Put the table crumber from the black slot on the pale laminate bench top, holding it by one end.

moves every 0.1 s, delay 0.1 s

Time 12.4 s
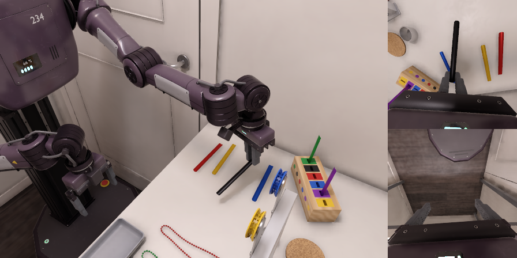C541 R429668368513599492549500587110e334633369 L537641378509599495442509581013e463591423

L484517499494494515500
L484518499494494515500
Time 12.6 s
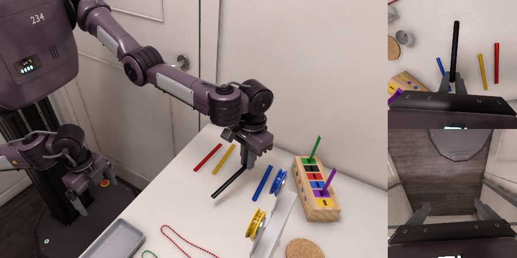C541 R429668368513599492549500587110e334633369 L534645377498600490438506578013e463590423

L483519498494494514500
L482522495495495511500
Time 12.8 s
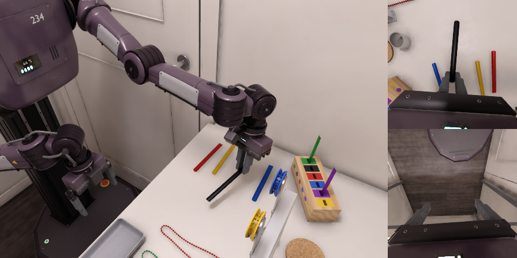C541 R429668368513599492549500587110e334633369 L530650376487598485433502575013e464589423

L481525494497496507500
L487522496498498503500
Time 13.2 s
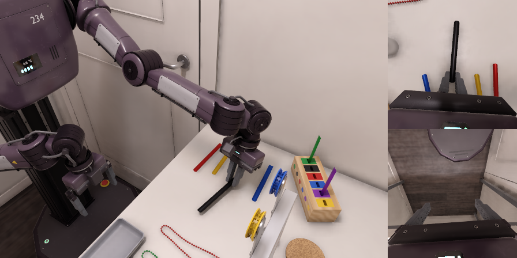C541 R429668367513599492549500587110e334633369 L525660374481596482431500572013e462592423

L499507502
L499503502
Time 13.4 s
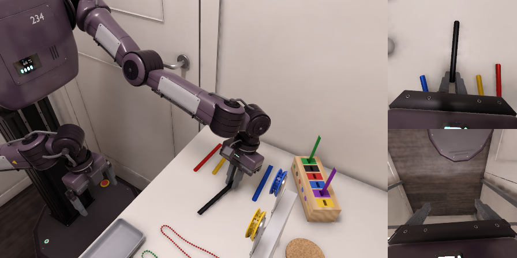C541 R429668368513599492549500587110e334633369 L525662374481596482431500572013e462592423

L499501502
hold
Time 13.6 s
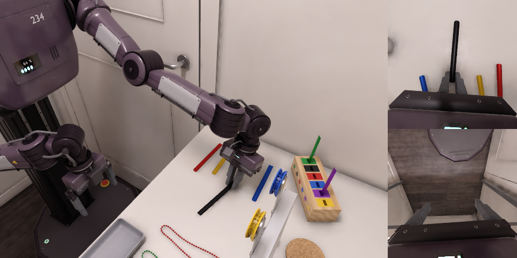C541 R429668368513599492549500587110e334633369 L525662374480596481431500572013e462592423

hold
L499500502501500499513
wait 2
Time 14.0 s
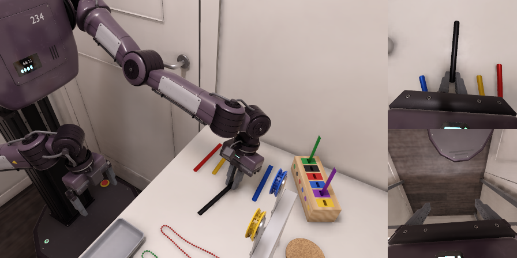C541 R429668368513599492549500587110e334633369 L525662374480596481431500572013e462592424

hold
hold
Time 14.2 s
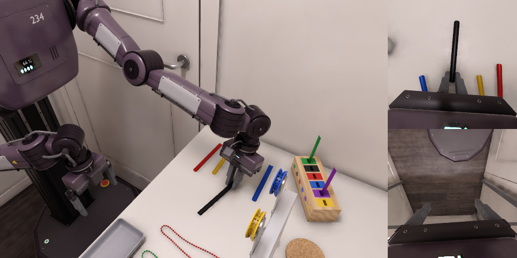C541 R429668368513599492549500587110e334633369 L526662374480596482431500572025e462592424

hold
L499498501
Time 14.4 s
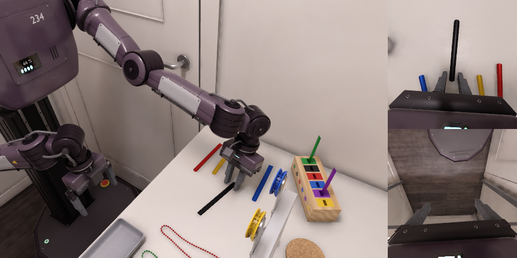C541 R429668368513599492549500587110e334633369 L526662375481596482431500572025e462592423

L500490502501500499500
L502479504503500497517
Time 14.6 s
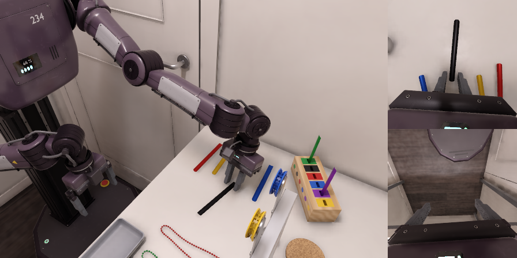C541 R429668368513599492549500587110e334633369 L526662375481597482431499572026e462592423

L504466506507500492500
L505457508510500489500
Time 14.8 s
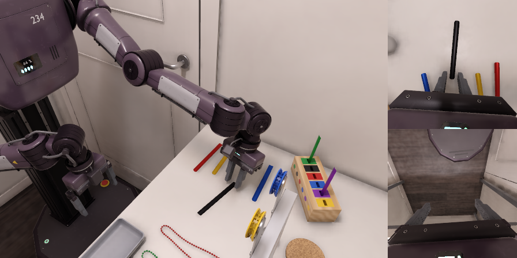C541 R429668368513599492549500587110e334633369 L527656375484598486431500572026e462591423

L504459507510500490500
L504467507509500491500
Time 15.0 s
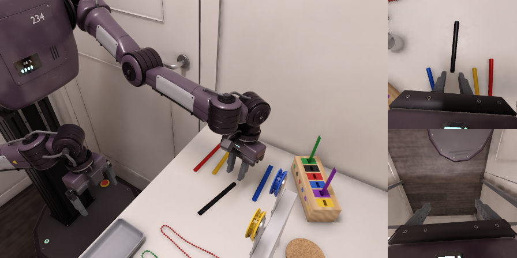C541 R429668368513599492549500587110e334633369 L528647376493600493431500572042e463588422

L502481505
L500493503502500499500
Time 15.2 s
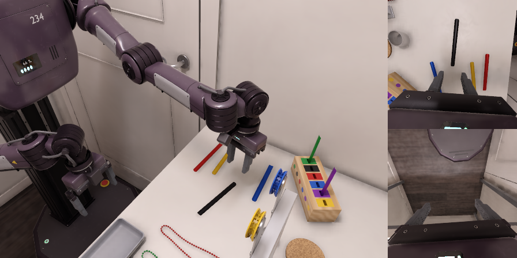C541 R429668367513599492549500587110e334633369 L529641377500600499431500572043e463586421

hold
hold
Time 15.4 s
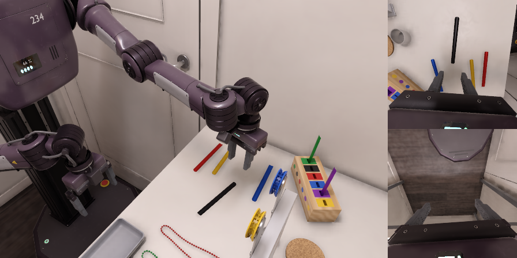C541 R429668368513599492549500587110e334633369 L530640378499600500431500572043e463586421

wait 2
L497499502
hold
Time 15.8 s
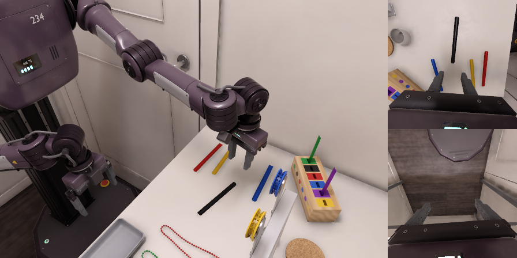C541 R429668368513599492549500587110e334633369 L529640378499600500431500572043e463586421

L497499502
hold
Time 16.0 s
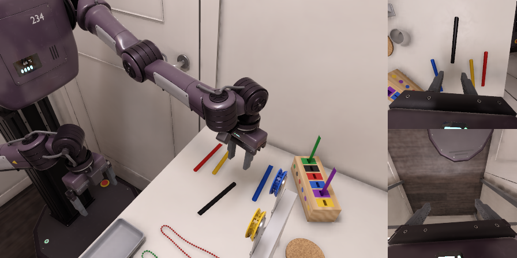C541 R429668368513599492549500587110e334633369 L529640378499600500431500572043e463586421

hold
hold
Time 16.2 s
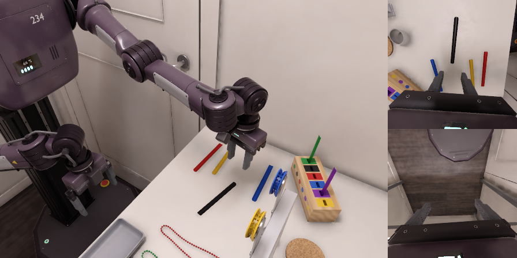C541 R429668368513599492549500587110e334633369 L529640378499600500431500572043e463586421

hold
hold
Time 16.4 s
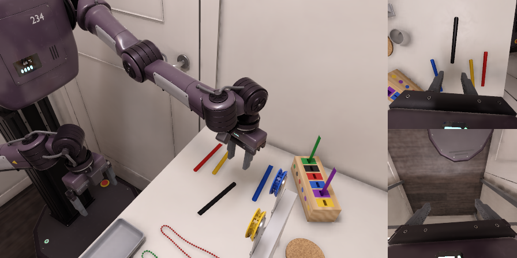C541 R429668368513599492549500587110e334633369 L529640378499600500431500572043e463586421

hold
hold
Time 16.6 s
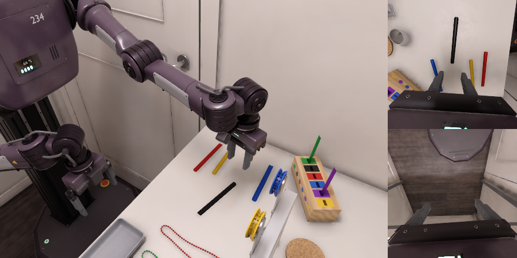C541 R429668368513599492549500587110e334633369 L529640378499600500431500572043e463586421

hold
hold
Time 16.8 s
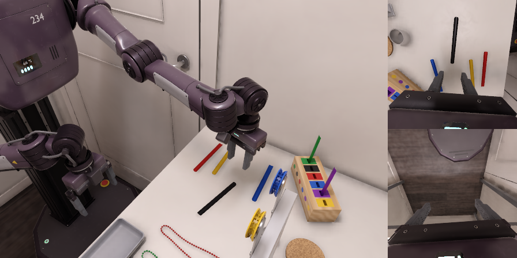C541 R429668368513599492549500587110e334633369 L529640378499600500431500572043e463586421

done
